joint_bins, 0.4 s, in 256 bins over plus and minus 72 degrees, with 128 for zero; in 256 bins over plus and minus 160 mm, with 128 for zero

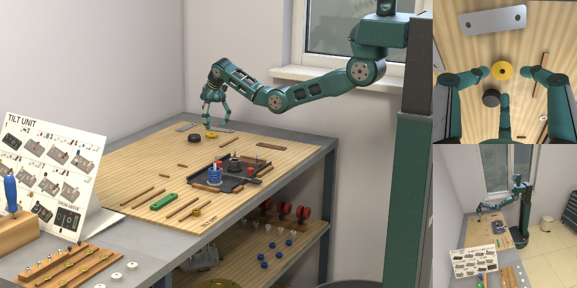R joints 3 58 58 -17 -79 -156, 700 -60 854, 0 0 -100, -88 48 0, 60, tips 0 -39 152, 33 19 152, -33 19 153. Torso joints 520. Base. Camera -613 2077 1629, 49 -81 -33, -85 -52 0

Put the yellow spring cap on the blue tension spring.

128 126 119 127 138 131 104 128 128 128 128 128 128 128 128 128 128 128 128 128
